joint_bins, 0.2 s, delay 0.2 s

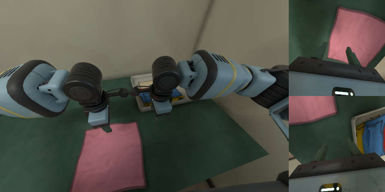R joints 121 29 -85 114 86 -93 -12, 457 -77 97, 10 2 -99, 99 12 11, 61. L joints 119 35 -82 122 87 -97 4, 432 117 100, 10 1 -100, -99 -14 -10, 62. Torso joints 343. Base. Head -5 45. Camera 216 -7 446, 70 -6 -71, -9 -100 0

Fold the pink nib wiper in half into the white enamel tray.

124 116 126 132 128 129 145 142 123 144 129 145 129 130 128 143 128 128 128 128 128 128
